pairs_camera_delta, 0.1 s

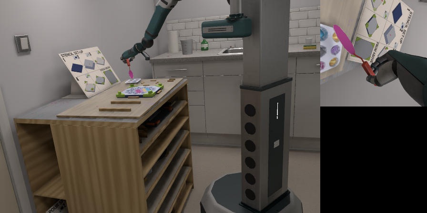R -220 -310 1923, -17 28 94, -96 16 -23, 13, tips 15 32 124, 23 60 125, 6 60 125. Base. Camera 1227, -9 -96 -28

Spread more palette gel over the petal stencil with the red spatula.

position x=-5 y=-20 z=+48 rotation rx=+4.9 ry=+0.7 rz=+1.4 grip=-13 thumb thumb_x=+1 thumb_y=+19 thumb_z=-7 index index_x=-1 index_y=-10 index_z=-4 middle middle_x=-1 middle_y=-9 middle_z=-4 | base forward=+0 left=+0 turn_left=+0.0
